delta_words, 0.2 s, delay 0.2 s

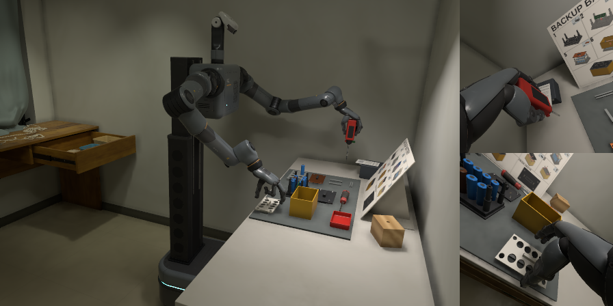R 180 559 1293, 3 100 2, 92 -1 -39, 90, tips 17 -7 123, 28 100 125, 6 100 125, -13 40 66. L 641 369 1734, 2 100 1, -98 2 17, 36, tips 13 -21 123, 26 -72 125, 6 -74 125, -14 -67 121. Base. Camera 613, 1 28 96, 100 -3 0

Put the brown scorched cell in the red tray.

R right 1 up 21 near 1 close 4t500504500i500497500m500497500r500501499 L up 1 close 15t506468490i498520495m500513496r500500500 B500500500
